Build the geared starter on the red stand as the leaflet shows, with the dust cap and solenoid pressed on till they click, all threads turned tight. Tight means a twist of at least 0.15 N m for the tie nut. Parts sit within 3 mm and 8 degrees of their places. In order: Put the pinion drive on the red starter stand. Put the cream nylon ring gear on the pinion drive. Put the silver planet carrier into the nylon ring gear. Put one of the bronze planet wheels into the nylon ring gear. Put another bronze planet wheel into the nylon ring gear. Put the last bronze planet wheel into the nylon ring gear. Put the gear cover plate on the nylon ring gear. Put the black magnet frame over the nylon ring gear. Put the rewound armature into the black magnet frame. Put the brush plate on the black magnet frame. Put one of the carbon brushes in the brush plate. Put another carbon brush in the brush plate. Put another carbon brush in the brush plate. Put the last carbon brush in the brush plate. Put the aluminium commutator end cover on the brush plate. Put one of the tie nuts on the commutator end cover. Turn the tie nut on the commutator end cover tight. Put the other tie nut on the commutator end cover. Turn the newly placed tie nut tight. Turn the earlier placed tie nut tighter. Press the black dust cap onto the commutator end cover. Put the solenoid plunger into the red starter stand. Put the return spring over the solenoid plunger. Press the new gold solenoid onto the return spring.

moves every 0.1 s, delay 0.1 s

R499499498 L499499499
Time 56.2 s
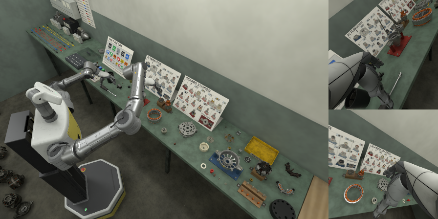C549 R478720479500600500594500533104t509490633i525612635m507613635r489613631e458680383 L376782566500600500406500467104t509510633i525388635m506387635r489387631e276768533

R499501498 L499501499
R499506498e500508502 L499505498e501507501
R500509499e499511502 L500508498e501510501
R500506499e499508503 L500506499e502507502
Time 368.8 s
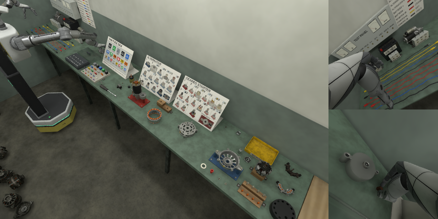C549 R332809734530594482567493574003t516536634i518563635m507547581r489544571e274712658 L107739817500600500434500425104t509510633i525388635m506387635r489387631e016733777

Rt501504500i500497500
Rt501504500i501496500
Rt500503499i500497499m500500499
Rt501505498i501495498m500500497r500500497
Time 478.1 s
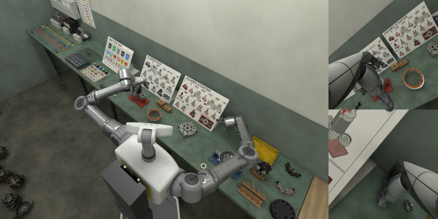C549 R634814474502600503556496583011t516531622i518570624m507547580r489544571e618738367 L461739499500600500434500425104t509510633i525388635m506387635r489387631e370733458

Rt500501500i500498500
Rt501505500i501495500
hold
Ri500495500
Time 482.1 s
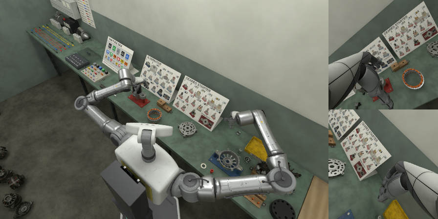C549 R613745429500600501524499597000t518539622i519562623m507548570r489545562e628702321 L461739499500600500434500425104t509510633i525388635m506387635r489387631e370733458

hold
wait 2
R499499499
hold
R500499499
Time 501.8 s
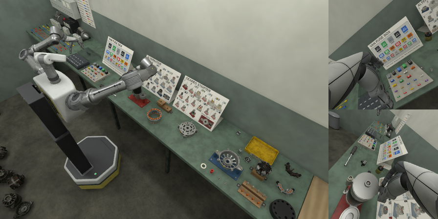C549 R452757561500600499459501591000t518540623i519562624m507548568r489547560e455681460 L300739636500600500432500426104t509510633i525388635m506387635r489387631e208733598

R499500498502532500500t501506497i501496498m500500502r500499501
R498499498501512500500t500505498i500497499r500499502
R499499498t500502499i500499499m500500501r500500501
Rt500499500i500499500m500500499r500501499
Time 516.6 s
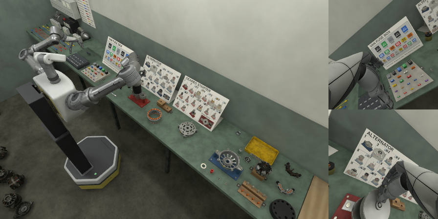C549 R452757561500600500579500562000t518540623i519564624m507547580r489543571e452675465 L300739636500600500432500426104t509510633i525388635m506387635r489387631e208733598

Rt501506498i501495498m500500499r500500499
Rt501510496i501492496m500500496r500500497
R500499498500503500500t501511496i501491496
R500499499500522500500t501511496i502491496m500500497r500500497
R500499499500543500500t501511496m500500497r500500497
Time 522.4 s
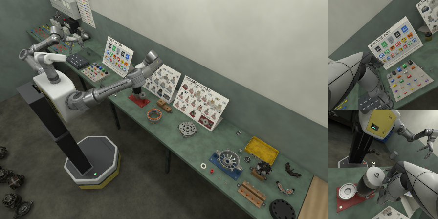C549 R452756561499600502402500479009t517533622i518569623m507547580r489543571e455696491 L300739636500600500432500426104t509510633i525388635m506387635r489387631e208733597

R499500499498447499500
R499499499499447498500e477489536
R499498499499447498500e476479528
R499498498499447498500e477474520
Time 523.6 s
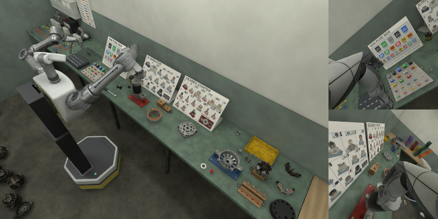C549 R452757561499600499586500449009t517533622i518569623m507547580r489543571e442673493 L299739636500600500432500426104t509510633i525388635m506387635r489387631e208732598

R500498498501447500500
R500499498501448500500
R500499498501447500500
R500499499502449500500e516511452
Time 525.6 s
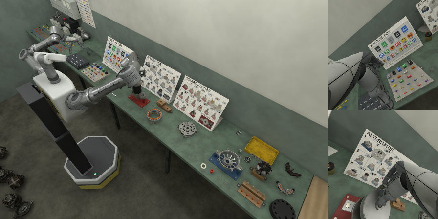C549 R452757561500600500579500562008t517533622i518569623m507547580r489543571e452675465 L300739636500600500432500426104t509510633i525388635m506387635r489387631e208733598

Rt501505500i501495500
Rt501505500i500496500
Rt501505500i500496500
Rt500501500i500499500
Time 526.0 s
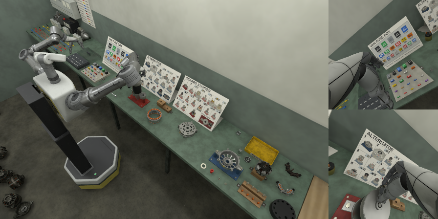C549 R452757561500600500579500562000t518540623i519563624m507547580r489543571e452675465 L300739636500600500432500426104t509510633i525388635m506387635r489387631e208733598

Rt501510496i502490495m500500499r500500499
Rt502520490i504480488m500500496r500500497
Rt503528485i505474482
Rt503527485m500500497r500500497
Rt503528485i505475483m500500497r500500497
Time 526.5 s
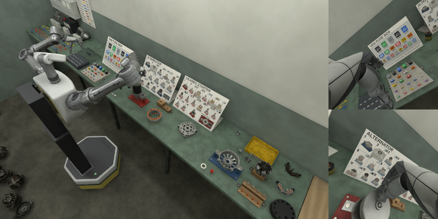C549 R452757561500600500579500562000t518541622i519561623m507547577r489543569e452675465 L300739636500600500432500426104t509510633i525388635m506387635r489387631e208733598

R500500499500503500500t503528485m500500497r500500497
R500500499500521500500t503528485m500500497r500501497
R500500499500540500500t503528485m500500497r500501497
R500500499499548500500t503528485m500500497r500501497e484492548
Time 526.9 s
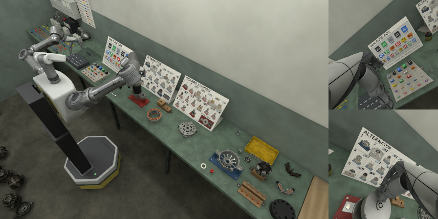C549 R452757561500600500586500551000t518541622i520561623m507547573r489544565e451674468 L300739636500600500432500426104t509510633i525388635m506387635r489387631e208733597

R500500499499549500500t503528485m500500497r500501497
R500500499500549499500t503528485m500501497
R500500498500550499500t503528485r500501498
R500501498500550500500t503528484r500502499e489511539
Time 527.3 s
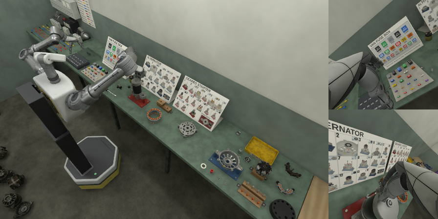C549 R452757561500600500598500480000t518541622i520561623m507548569r489545561e445673487 L299739636500600500432500426104t509510633i525388635m506387635r489387631e208732598

R500501498499549500500t503528484
R500501498499549500500t503528484
R500501498500549500500t503528484
R500501498500549500500t503528484
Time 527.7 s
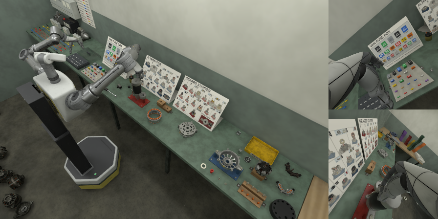C549 R452757561500600500549500413000t518541622i520561623m507548568r489547560e442681503 L300739636500600500432500426104t509510633i525388635m506387635r489387631e208732598

R500501498500549500500t504528485e502522515
R500501498500550500500t504528485
R500501498500549500500t504528485
R500501498500549500500t504528484
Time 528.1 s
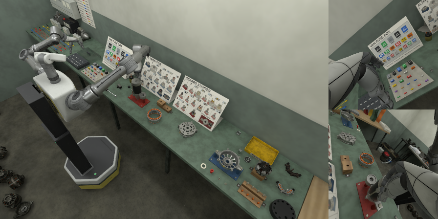C549 R452757561500600500486500401000t518541622i520561623m507548568r489547560e443687506 L300739636500600500432500426104t509510633i525388635m506387635r489387631e208733598

R500501498501548500500t504528484
R499505498501536500500t504528485i505475484
R499509498501525501500t504528485
R499510498500522501500t504529485
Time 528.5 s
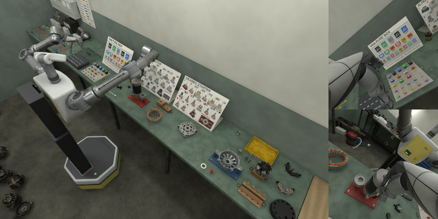C549 R452757561501600500425500433000t518541622i519561623m507548568r489547560e450694500 L300738636500600500432500426104t509510633i525388635m506387635r489387631e208733597

R500509498500523500500t503529486i505475484e508505488
R500509498500524500500t503529486e508503486
R500509498500524500500t503529486e508503484
R500509498500524501500t503529486
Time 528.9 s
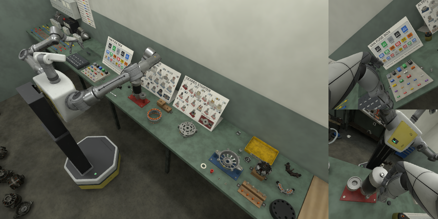C549 R452757561500600500409500459000t518540621i520560622m507548568r489547560e452694495 L299739636500600500432500426104t509510633i525388635m506387635r489387631e208733597

R500509498500524501500t503529486
R500508498500524500500t504529486
R500508498501524500500t504529486
R500508498501525500500t504529486
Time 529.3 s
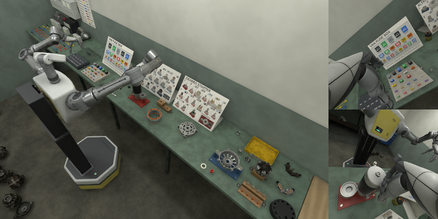C549 R452757561500600499400500494000t518540621i520560622m507548568r489547560e455693487 L299739636500600500432500426104t509510633i525388635m506387635r489387631e208733598

R500508498500525500500t504529486
R500508498500524500500t504529486
R500508498500524500500t504529486
R500508498500524500500t503529486e502494479
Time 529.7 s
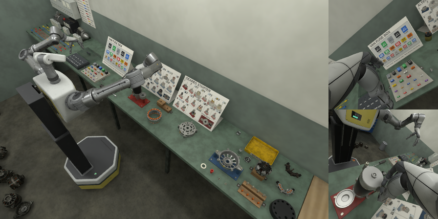C549 R452757561500600500405500531000t518540621i520560622m507548568r489547560e457691476 L299739636500600500432500426104t509510633i525388635m506387635r489387631e208733598

R500508498500524500500t504529486e501493480
R500508498500524500500t504529486e501495480
R500508498500524500500t504529486e500495481
R500508498500524500500t504529486e498493483
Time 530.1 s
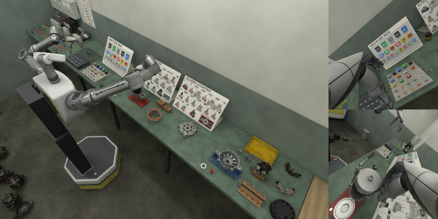C549 R452757561500600500423500563000t518540621i520560622m507548568r489547560e457687467 L299739636500600500432500426104t509510633i525388635m506387635r489387631e208732598

R500508498500524500500t504529486e497491485
R499508498500524500500t504529486
R499508497500524500500t504529486
R499508497500524500500t504529486e498495489
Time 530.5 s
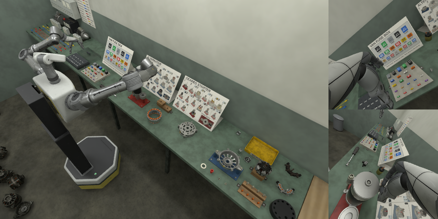C549 R452757561500600500450500587000t518540621i520560622m507548568r489547560e455682460 L299738636500600500432500426104t509510633i525388635m506387635r489387631e208732598

R499508498500524500500t503529486e498495493
R499508498500524500500t504529486e492486500
R499508498499523500500t504529486
R499503498499514500500t504529486
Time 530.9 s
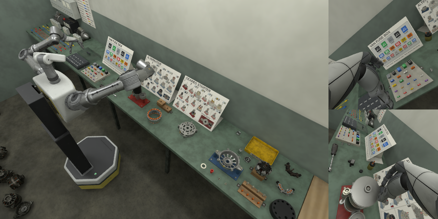C549 R452758561500600501485499599000t518540621i520561622m507548568r489547560e453676457 L300739636500600500432500426104t509510633i525388635m506387635r489387631e208732598

R499499498t502522491i503481489
R499499498500501500500t501508497i501493496
Rt500500499i500500499
Rt500499499i500501499
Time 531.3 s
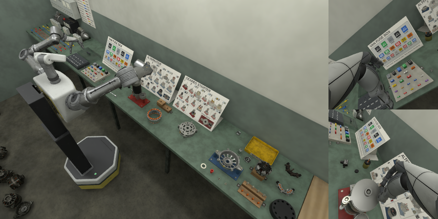C549 R452757561499600500497500600000t518540622i520561623m507548568r489547560e449671457 L300739636500600500432500426104t509510633i525388635m506387635r489387631e208733598

Rt500499500i500501500
Rt500499500
Rt500497500i500503500
Rt499496500i499504500
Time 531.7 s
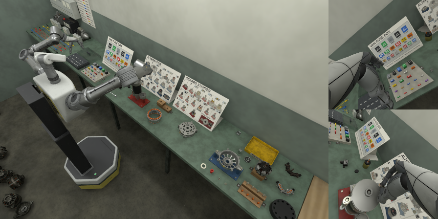C549 R452757561500600500498500600001t518538622i520563623m507548568r489547560e449671457 L300739636500600500432500426104t509510633i525388635m506387635r489387631e208733598

hold
Ri499502500m500499505r500498505
Ri500502501m500500506r500497507
Rt500499501i500502501m500500506r500497507
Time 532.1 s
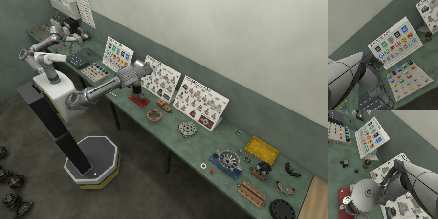C549 R452757561500600500498500600006t517535622i519567623m507547571r489546563e449671457 L300739636500600500432500426104t509510633i525388635m506387635r489387631e208733598

Rm500500506r500499505
Ri499501500m500499506r500500504
Rr500500503
hold
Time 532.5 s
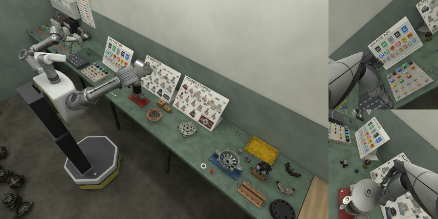C549 R452757561500600500498500600008t517534622i518569624m507547579r489544570e449671457 L300739636500600500432500426104t509510633i525388635m506387635r489387631e208733598

hold
R500499499
R500498499
hold
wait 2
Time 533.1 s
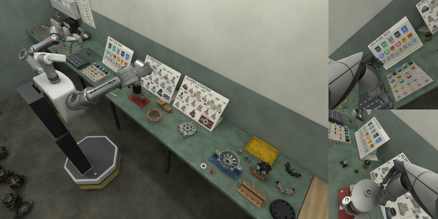C549 R452757561500600500498500600008t517534622i518569624m507547580r489544571e449671457 L300739636500600500432500426104t509510633i525388635m506387635r489387631e208733598

R500499499500492500500
R500498499500482500500
R501499498500470500500
R501500498500460500500
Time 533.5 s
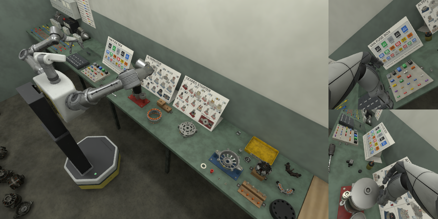C549 R452757561501600500471501596008t517534622i518569624m507547580r489544571e454679456 L299739636500600500432500426104t509510633i525388635m506387635r489387631e208733598

R500500499500455501500
R499500500500454501500
R498500500500454501500
R498499499500453501500
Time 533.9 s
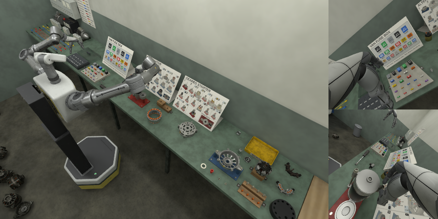C549 R452757561500600500422500563008t517534622i518569624m507547580r489544571e458690463 L300739636500600500432500426104t509510633i525388635m506387635r489387631e208733598

R499499499500453500500e495511549
R499500500499454500500
R498500500499454499500
R498500499499454499500
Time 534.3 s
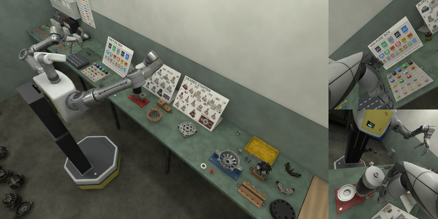C549 R452757561500600502401500488008t517534622i518569624m507547580r489544571e456696486 L300739636500600500432500426104t509510633i525388635m506387635r489387631e208733598

R499499498499453499500
R499499499499457499500
R499499499498474499500
R499499499498490499500
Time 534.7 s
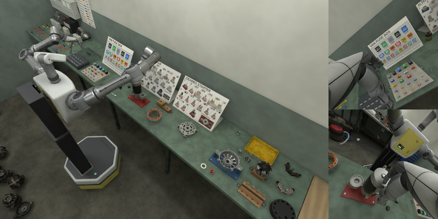C549 R452757561499600501422500438008t517534622i518569624m507547580r489544571e452697497 L300739636500600500432500426104t509510633i525388635m506387635r489387631e208733598

R500499498499498499500
hold
R500500498
R500501498
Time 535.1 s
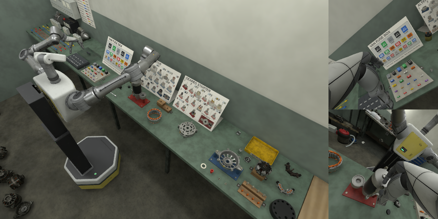C549 R452757561499600500424499435008t517534622i518569624m507547580r489544571e451697500 L300739636500600500432500426104t509510633i525388635m506387635r489387631e208733598

R500502498t500502500i500499500
Rt501505500i501495500
Rt501505500
Rt501505500i501495500
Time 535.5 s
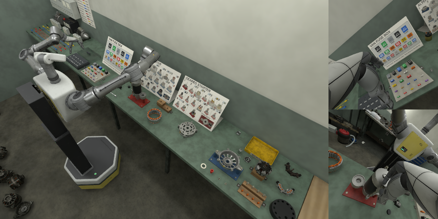C549 R452757561500600500424500435004t517537623i519566624m507547580r489544571e451697500 L300739636500600500432500426104t509510633i525388635m506387635r489387631e208733597

Rt501505500i500495500
Rt500501499i500495500
Rt501506498i501496498
Rt502517493i503486492m500500498r500500498
Rt503527487i505478485m500500496r500500497
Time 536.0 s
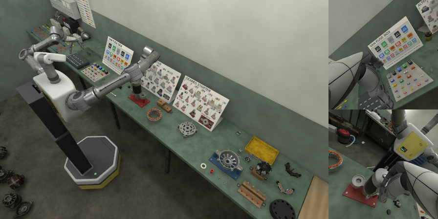C549 R452757561500600500424500435000t518540622i519562624m507547580r489544571e451697500 L300739636500600500432500426104t509510633i525388635m506387635r489387631e208733598

Rt503529485i505475483r500500497
Rt503529485i505475483m500500497r500500497
Rt503529484m500500497r500500497
R500501498t503529484m500500497r500500497
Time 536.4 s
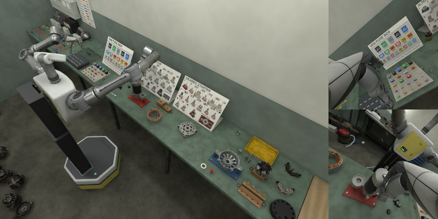C549 R452757561500600500424500435000t518541622i519561623m507547575r489544567e451697500 L300739636500600500432500426104t509510633i525388635m506387635r489387631e208733598

R500505498t503529484m500500497r500501497
R500508498t503529485m500500497r500501497
R500509498t503529485m500500497r500501497
R500509498500501500500t503529486m500500497r500501497
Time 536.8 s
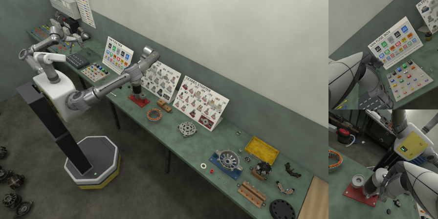C549 R452757561500600500424500435000t518541622i519561622m507547572r489544564e451697500 L299739636500600500432500426104t509510633i525388635m506387635r489387631e208733598

R500509498500507500500t503529486m500501498
R500509498500514500500t503529486m500501498r500501499e504503495
R500508498500516500500t504529486m500501499r500501499
R501508498500517500500t504529486
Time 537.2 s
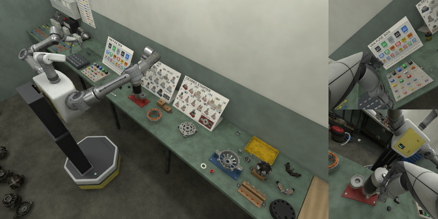C549 R452758561500600500417500444000t518540621i520561622m507548569r489546561e452697498 L299739636500600500432500426104t509510633i525388635m506387635r489387631e208732598

R501508498500518501500t504529486
R501508498500518501500t504529486
R501508498499517500500t504529486
R501508498499517500500t504529486
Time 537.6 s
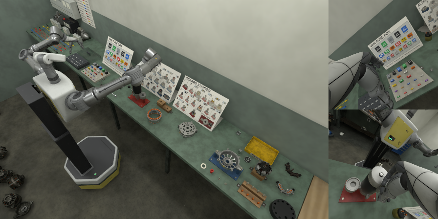C549 R452758561500600501406500466000t518540621i520561622m507548568r489546560e454697493 L299739636500600500432500426104t509510633i525388635m506387635r489387631e208732598

R501508498500518501500t504529486
R501508498501518501500t504529486
R501508498500518500500t504529486
R501508498500518500500t504529486
